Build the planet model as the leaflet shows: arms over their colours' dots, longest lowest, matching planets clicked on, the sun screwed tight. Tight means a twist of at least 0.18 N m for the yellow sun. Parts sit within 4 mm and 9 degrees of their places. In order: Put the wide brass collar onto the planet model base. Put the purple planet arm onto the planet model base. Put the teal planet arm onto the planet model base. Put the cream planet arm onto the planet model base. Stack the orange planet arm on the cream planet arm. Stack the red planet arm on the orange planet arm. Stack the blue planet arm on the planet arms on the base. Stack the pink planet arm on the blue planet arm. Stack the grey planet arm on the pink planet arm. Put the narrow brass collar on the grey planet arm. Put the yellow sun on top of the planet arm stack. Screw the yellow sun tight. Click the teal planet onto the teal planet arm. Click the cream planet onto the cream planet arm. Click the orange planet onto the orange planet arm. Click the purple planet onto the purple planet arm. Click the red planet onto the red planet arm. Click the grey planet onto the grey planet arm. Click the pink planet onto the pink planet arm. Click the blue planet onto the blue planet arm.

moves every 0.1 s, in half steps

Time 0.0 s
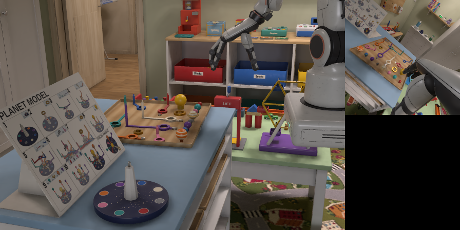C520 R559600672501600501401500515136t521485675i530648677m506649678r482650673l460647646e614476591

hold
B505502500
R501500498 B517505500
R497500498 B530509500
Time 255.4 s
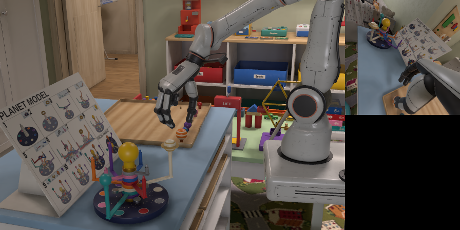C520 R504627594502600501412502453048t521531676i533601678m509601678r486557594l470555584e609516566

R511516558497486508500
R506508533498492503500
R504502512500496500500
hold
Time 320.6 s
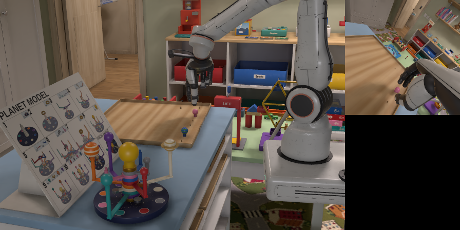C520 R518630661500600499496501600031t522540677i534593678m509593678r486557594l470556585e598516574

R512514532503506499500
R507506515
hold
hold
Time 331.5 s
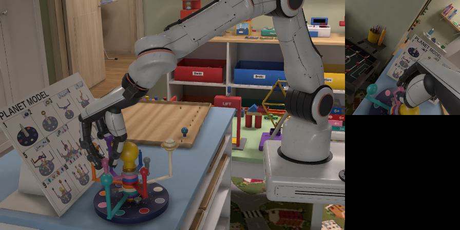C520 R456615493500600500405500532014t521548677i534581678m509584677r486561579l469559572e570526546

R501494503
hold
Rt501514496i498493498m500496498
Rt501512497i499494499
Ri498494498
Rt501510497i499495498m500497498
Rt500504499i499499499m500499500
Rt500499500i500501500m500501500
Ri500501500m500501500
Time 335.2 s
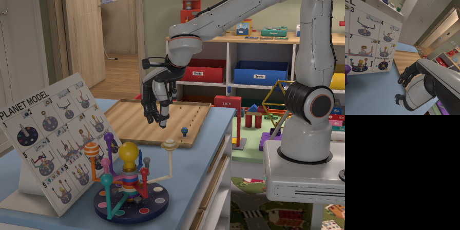C520 R487616567500600499452501588033t521539677i534593678m509594678r486557594l469555585e600516569

R542530594503528499500
R540530593503528499500
R540530593504528498500
R540530593504528498500
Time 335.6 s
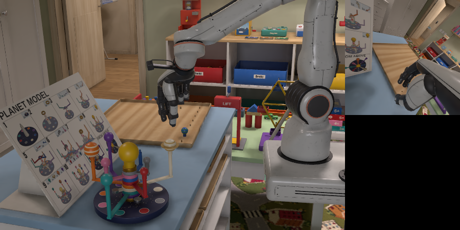C520 R496622587500600499472501596033t521539677i534593678m509594678r486557594l469555585e604516570

R540530593503528499500
R540530593503526499500
R538528587503524499500
R532522570504522501500
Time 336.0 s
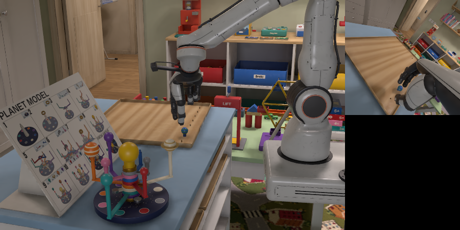C520 R505629606500600498490502600033t521539677i534593678m509594678r486557594l469555585e604516570

R522516549506516499500
R513510526504508498500
hold
hold
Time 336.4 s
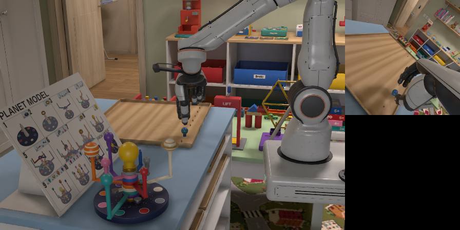C520 R508631613500600499498501600033t521539677i534593678m509594678r486557594l469555585e602516570

hold
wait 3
R500500500
hold
hold
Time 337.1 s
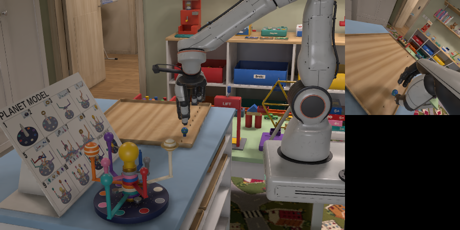C520 R508631613500600500498500600033t521539677i534593678m509594678r486557594l469555585e602516570

R500524500
R500548500
R502552501
R502540501
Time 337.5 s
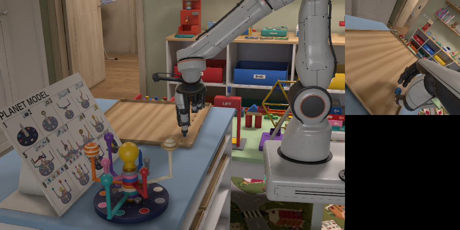C520 R507639613501600500498500600033t521539677i534593678m509594678r486557594l469555585e597516571

R500520500
hold
hold
hold
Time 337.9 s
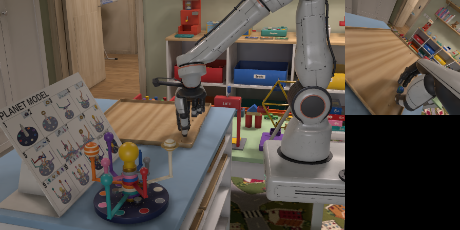C520 R507642613500600500498500600033t521539677i534593678m509594678r486557594l469555585e595516571

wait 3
Rt500506500i500494500m500494500
hold
Rt500506500i500494500m500494500
Rt500505500i500494500m500494500
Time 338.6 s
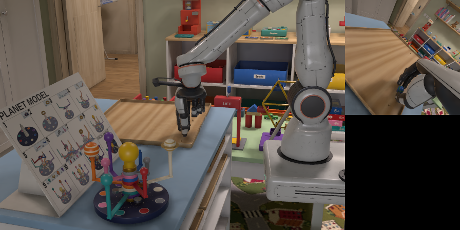C520 R507642613500600500498500600023t521544677i534588678m509588678r486557594l469555585e595516571

Rt500505500i500494500m500494500
R502500501t500500499i499493499m500499499
Rt500505498i499497499m500497498
Rt501512497i499497499m500495498r500501498l501501498
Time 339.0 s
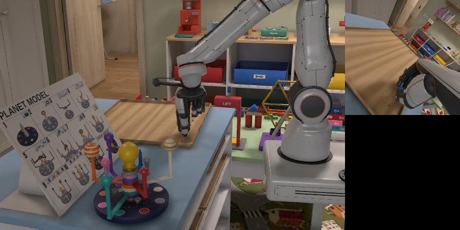C520 R507642613500600500498500600018t521545677i534582678m509585678r486557594l469555585e595516571

Rt501515496i499496498m500494498r500500496l501501496
Rt501514497i499495498r500500496
R500492500r500500496l501501496
R500480500t501512497m499493497r500500496l501501496
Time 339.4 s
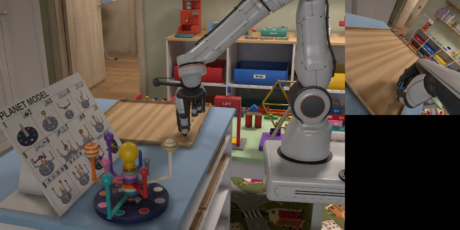C520 R507641613500600500498500600016t521547677i534583678m509585678r486557589l470557580e595516571

R496472488500494500500r500500496
R489474466500486500500r499501496l500501497
R482476441500476500500r499501496l500501497
R474474421500466500500t501513496i499494498r500501496l500501497
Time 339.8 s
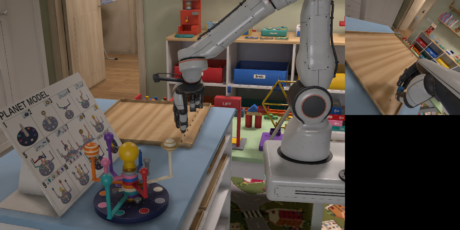C520 R506637608500600500491500600016t521547677i534583678m509585678r486558585l470558576e600516570

R470472409500460500500t501515496i499493498m500493497r500501497l500501497
R468472405497460501500t501516495m500492497r500501497l500501497
R468472402496458499500t501517495i498492498r499502498
R469470404497458501500
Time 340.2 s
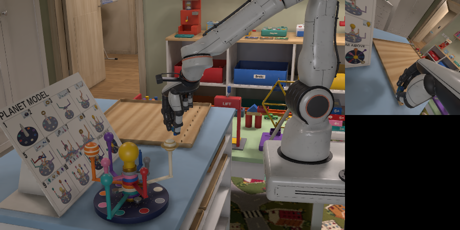C520 R498630585500600502459499591015t521547677i534583678m509585678r486559580l469559572e605516570

R469470404497458501500t501516495i498492497r499502499
R468472405496458499500
R466472404496458499500
R468470405494458501500
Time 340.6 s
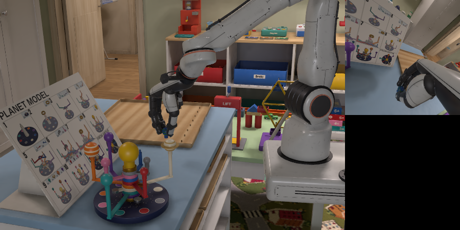C520 R492624567501600502435499576015t521547677i534583678m509585678r485560579l469560572e605516571

R468470405494458501500
R469470404497458501500
R468472402497460501500
R466470404497458501500
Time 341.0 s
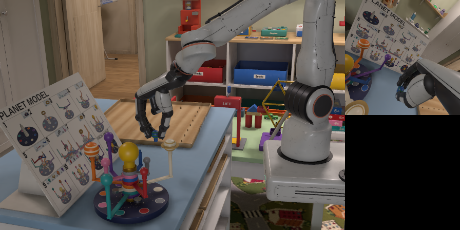C520 R485618546500600502415499553015t521547677i534583678m509585678r485560579l469559572e602516570

R469470408496460499500
R469470408494460501500
R474476421496464502500
R479480442496474502500
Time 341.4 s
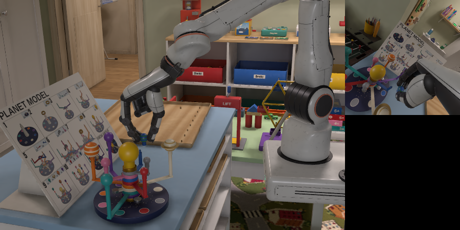C520 R477612524500600502403500522015t521547677i534583678m509585678r485560579l469559572e597516567

R488486465496484502500
R495494487
R498498499497498501500
Rt501511497i499495498m499493497
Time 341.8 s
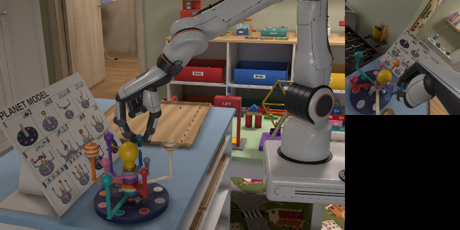C520 R475610519500600501401500515015t521547677i534583678m509585678r485560579l469559572e595516566

R501498503497500501500
hold
hold
hold
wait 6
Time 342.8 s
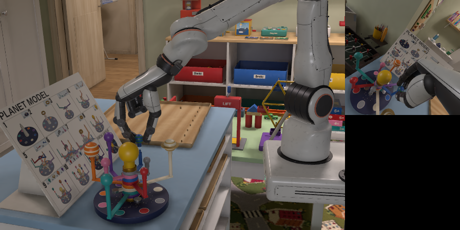C520 R475610519500600500401500515016t521547677i534583678m508585678r485560579l469559572e596516566

R502506504
R502514504
R501514503
R502510501
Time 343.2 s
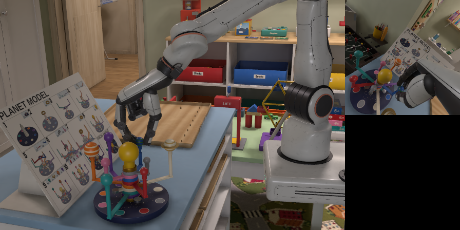C520 R475612519500600500401500515016t521547677i534583678m508585678r485560579l469559572e595516566

R502508501
R502508501
R501506503t500512497m500494498
hold
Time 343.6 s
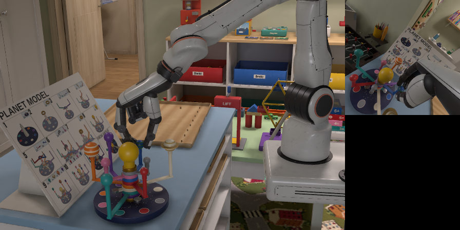C520 R475614519500600500401500515016t521547677i534583678m508585678r485560579l469559572e595516566

Ri499494499
Rt500514496m500493497
Rt500517495i499492498m500492497
R502508501
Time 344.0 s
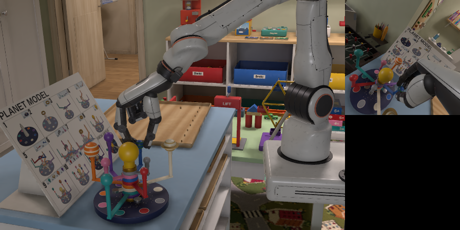C520 R475614519500600500401500515015t521547677i534583678m509585678r485560579l469559572e595516566

R502514501
R502520504
R502524504
hold
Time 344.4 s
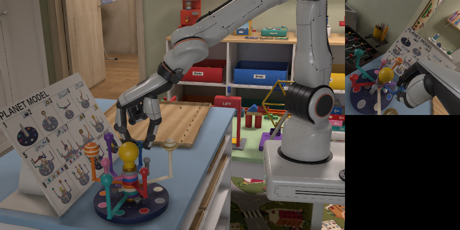C520 R475615519499600500401499515015t520547677i534581678m509584678r485560579l469559572e594516565

Rt502517495
R502512504
R502504504
R502498504
R502494504
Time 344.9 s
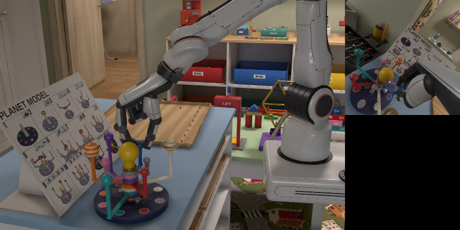C520 R475615519500600500401500515015t521547677i534582678m509585678r485560579l469559572e594517566

R501494503
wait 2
Rt501508498i499496499m500496499
Rt499500500i500499500m500499500
Rt500499500i500501500m500501500
Rt500499500i500502500m500502500
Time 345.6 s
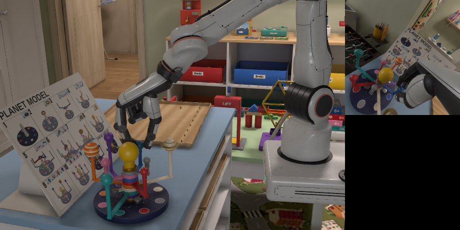C520 R475614519500600500401500515018t521545677i535583679m509586679r485560579l469559572e595517566

Rt500499500i500502500m500502500
Rt500498500i500503500m500503500
Rt500495499i499507499m500504499r500500504l501498504
Rt500497499r500498505l500498504
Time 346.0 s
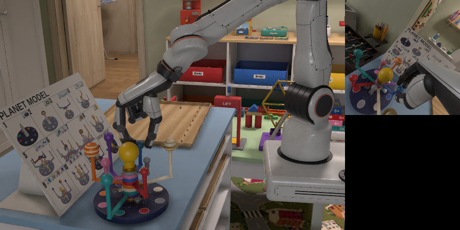C520 R475614519500600500401500515024t521542677i534587678m509589678r485560580l469559573e595516566

Rt500499500r500497510l501497508
Rl500499505
R503492502r500500505l500500504
R502478501r500500503l501500502
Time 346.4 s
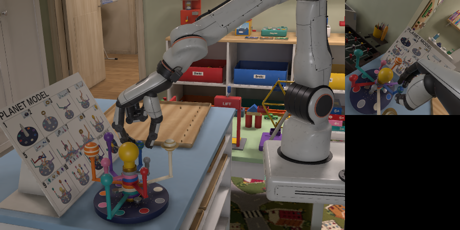C520 R475614519500600500401500515029t521541677i534591678m509591678r486558590l469557581e595516566

R501464506r500500503l501500502
R499456512l501500502
R498460535r500500502l500500502
R492472568500498500500
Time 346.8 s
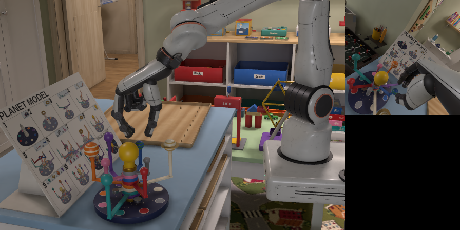C520 R475606522500600500401500515029t521541677i534591678m509591678r486557593l469556583e598516568

R490482592500496500500l501499501
R489484601500496500500l501499501
R488486606500496500500
R488486606
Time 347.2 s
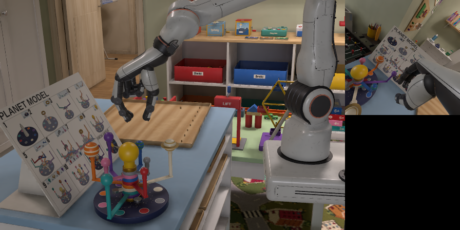C520 R473603541500600500401500512029t521541677i534591678m509591678r486557594l470555584e603516570

R488486606502498501500
R489484604502496501500
R487484603
R490486600502498501500
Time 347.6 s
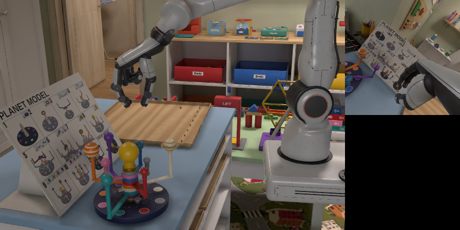C520 R470600563500600499400500509029t521541677i534591678m509591678r486557594l470555585e604516570

R492490589
R494490569502498501500
R495494543
R498498518
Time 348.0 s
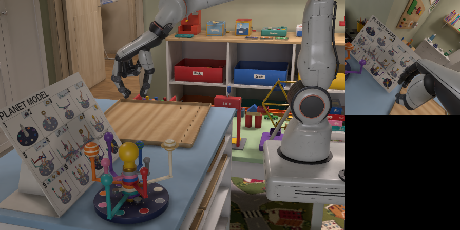C520 R468597581500600499400500508029t521541677i534591678m509591678r486557594l470555585e602516570

R501500503503500499500
R503498499
hold
hold
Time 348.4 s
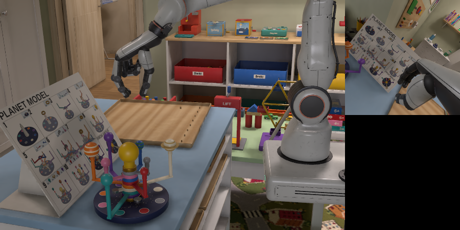C520 R468597582500600500400500508029t521541677i534591678m509591678r486557594l470555585e602516570

hold
hold
hold
hold
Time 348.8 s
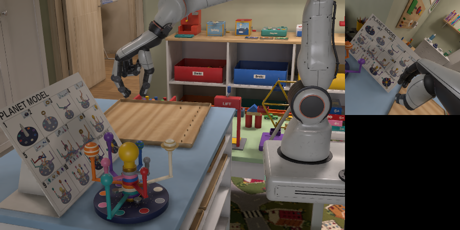C520 R468597582500600500400500508029t521541677i534591678m509591678r486557594l470555585e602516570

hold
hold
hold
hold
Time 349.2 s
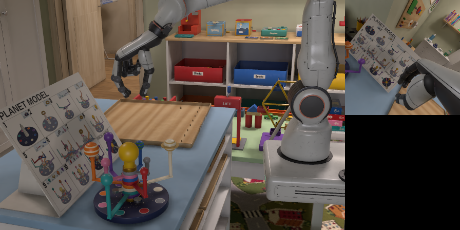C520 R468597582500600500400500508029t521541677i534591678m509591678r486557594l470555585e602516570

done
